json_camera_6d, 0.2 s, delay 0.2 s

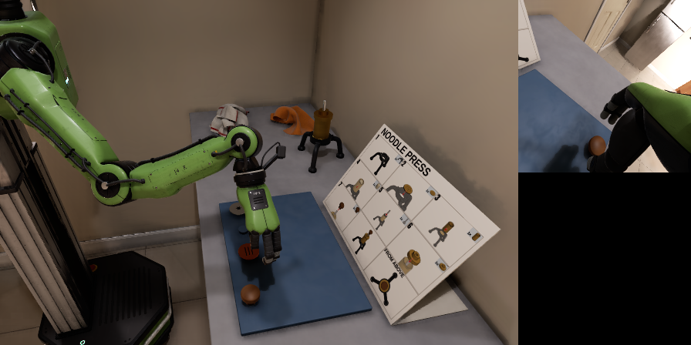R 10 152 730, -4 78 62, 31 60 -74, 60, tips 15 10 124, 23 85 126, 6 85 125, -10 41 66. Base. Camera 701, 0 -81 -58
{"arm": {"position": [0.010, 0.152, 0.730], "rotation": [0.950, -0.167, 0.265, 0.311, 0.602, -0.735], "gripper": 0.060, "thumb": [0.015, 0.010, 0.124], "index": [0.023, 0.085, 0.126], "middle": [0.006, 0.085, 0.125], "ring": [-0.010, 0.041, 0.066]}, "base": [0.000, 0.000, 0.000]}

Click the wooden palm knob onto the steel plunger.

{"arm": {"position": [-0.019, 0.204, 0.712], "rotation": [0.991, -0.071, 0.113, 0.133, 0.576, -0.807], "gripper": 0.059, "thumb": [0.015, 0.010, 0.124], "index": [0.023, 0.085, 0.126], "middle": [0.006, 0.084, 0.125], "ring": [-0.010, 0.041, 0.066]}, "base": [0.000, 0.000, 0.000]}
